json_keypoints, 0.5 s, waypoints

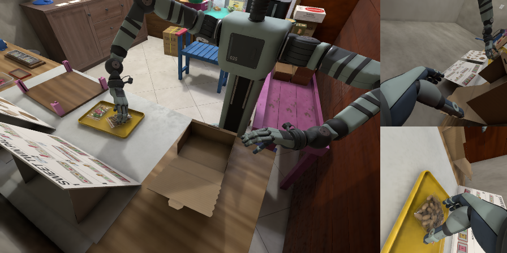R 566 -362 834, 40 -15 -91, 36 93 0, 78, tips 12 -6 105, 18 85 105, 4 84 105, -11 85 102. L 513 184 939, 47 -63 -62, -38 49 -79, 80, tips 12 7 104, 18 -86 105, 3 -85 105, -10 -86 103. Base. Camera 911 186 1380, -60 -33 -73, -51 86 3
{"right": {"points": [518.2, -344.1, 943.0, 548.4, -407.8, 834.2, 583.2, -316.2, 834.4], "thumb": [12.4, -6.0, 104.6], "index": [17.6, 84.7, 105.5], "middle": [3.5, 84.4, 105.1], "ring": [-10.8, 84.5, 102.2]}, "left": {"points": [455.9, 258.9, 1013.5, 494.0, 208.4, 899.9, 531.8, 159.4, 978.4], "thumb": [12.3, 6.8, 104.4], "index": [17.8, -86.0, 105.0], "middle": [3.3, -85.4, 105.0], "ring": [-10.2, -85.6, 102.6]}, "base": [0.0, 0.0, 0.000]}

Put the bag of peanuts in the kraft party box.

{"right": {"points": [517.7, -343.9, 921.3, 548.1, -407.7, 812.7, 583.0, -316.2, 812.8], "middle": [3.6, 83.8, 105.1], "ring": [-10.7, 84.7, 102.2]}, "left": {"points": [455.5, 259.3, 1013.6, 493.7, 208.6, 900.4, 531.2, 159.8, 978.4], "thumb": [12.4, 6.7, 104.5], "middle": [3.3, -85.1, 105.0], "ring": [-10.1, -85.2, 102.6]}}
